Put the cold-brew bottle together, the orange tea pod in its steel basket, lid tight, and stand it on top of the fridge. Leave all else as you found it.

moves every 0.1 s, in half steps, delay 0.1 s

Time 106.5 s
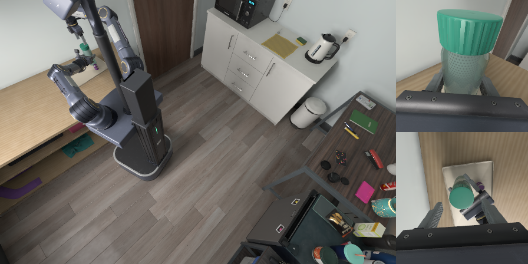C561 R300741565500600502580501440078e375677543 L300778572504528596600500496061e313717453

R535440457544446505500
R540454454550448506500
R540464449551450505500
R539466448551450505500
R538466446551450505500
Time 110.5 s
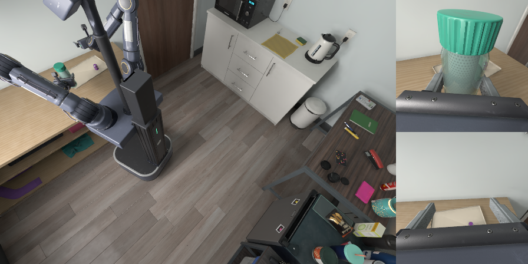C561 R326711528431538562567500574110e421636511 L297750485472528592596500530061e305661405

hold
hold
hold
R502498499
hold
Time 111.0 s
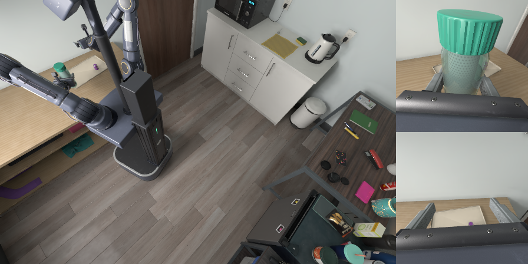C561 R326711528431538562567500574110e421636511 L297750485472528592596500530061e305661405

hold
hold
hold
hold
hold
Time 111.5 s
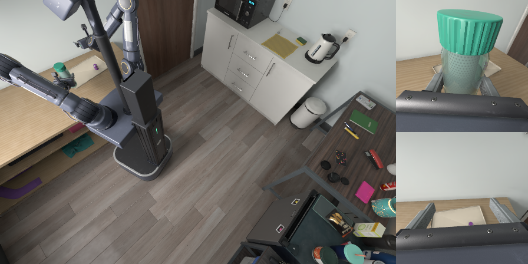C561 R326711528431538562567501574110e421636511 L297750485472528592596500530061e305661405

hold
hold
hold
hold
hold
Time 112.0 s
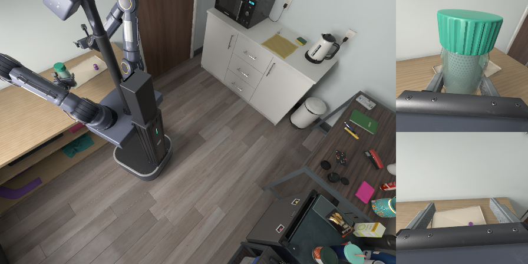C561 R326711528431538562567500574110e421636511 L297750485472528592596500530061e305661405

hold
hold
hold
hold
hold
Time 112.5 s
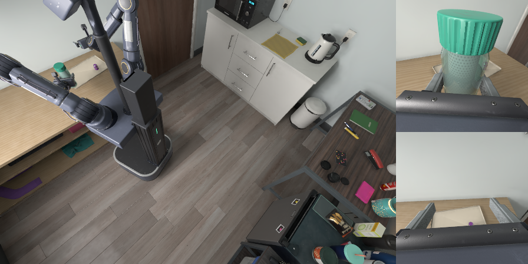C561 R326711528431538562567500574110e421636511 L297750485472528592596500530061e305661405

hold
hold
hold
hold
hold
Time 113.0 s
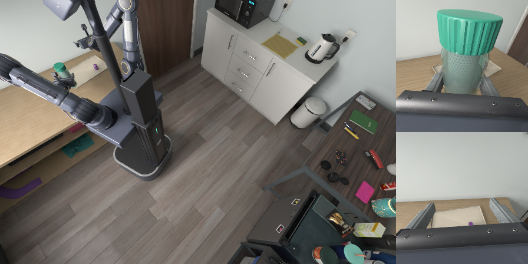C561 R326711528431538562567500574110e421636511 L297750485472528592596500530061e305661405

hold
hold
hold
hold
hold
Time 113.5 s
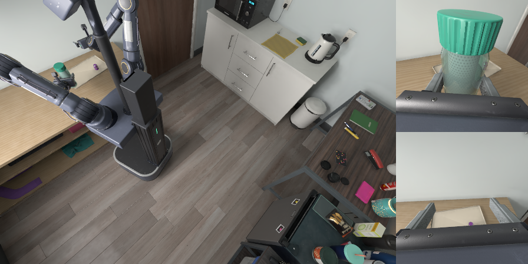C561 R326711528431538562567500574110e421636511 L297750485472528592596500530061e305661405

hold
hold
hold
hold
hold
